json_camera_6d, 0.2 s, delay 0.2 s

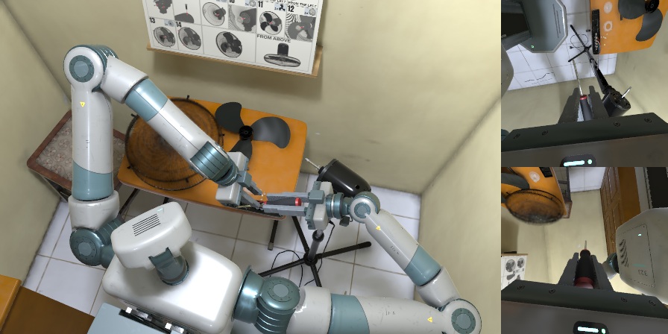R 53 99 1267, -92 -1 39, -27 74 -62, 29. L 14 86 1267, 43 40 81, 19 -92 35, 24. Base. Camera 2259, -3 -44 -90
{"right": {"position": [0.053, 0.099, 1.267], "rotation": [0.278, 0.678, 0.681, -0.271, 0.735, -0.621], "gripper": 0.029}, "left": {"position": [0.014, 0.086, 1.267], "rotation": [-0.885, -0.002, 0.465, 0.188, -0.916, 0.354], "gripper": 0.024}, "base": [0.000, 0.000, 0.000]}

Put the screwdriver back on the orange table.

{"right": {"position": [0.053, 0.099, 1.267], "rotation": [0.279, 0.678, 0.680, -0.270, 0.735, -0.622], "gripper": 0.000}, "left": {"position": [0.007, 0.083, 1.266], "rotation": [-0.863, 0.107, 0.494, 0.269, -0.731, 0.628], "gripper": 0.024}, "base": [0.000, 0.000, 0.000]}
